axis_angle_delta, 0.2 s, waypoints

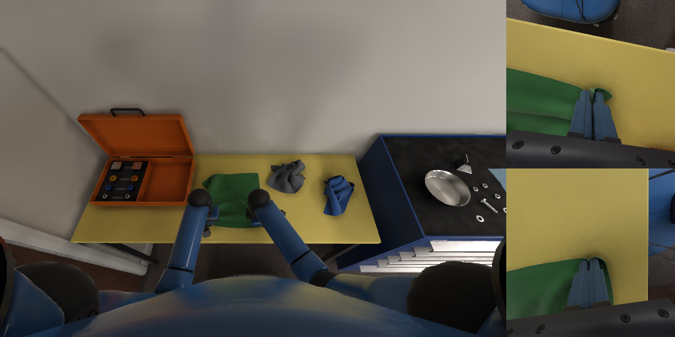R 389 -19 18, 0 0 -100, -100 0 0, 2. L 389 179 19, 0 0 -100, 0 100 0, 6. Base. Head 0 57. Camera 100 0 887, 54 0 -84, 0 -100 0

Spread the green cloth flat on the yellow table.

right position: 0.0 0.0 0.0; rotation: -0.39 0.91 0.13 0.2; gripper: 2.0
left position: 0.0 0.0 0.0; rotation: 0.16 0.67 0.73 0.1; gripper: 2.0
base: 0.0 0.0 0.0
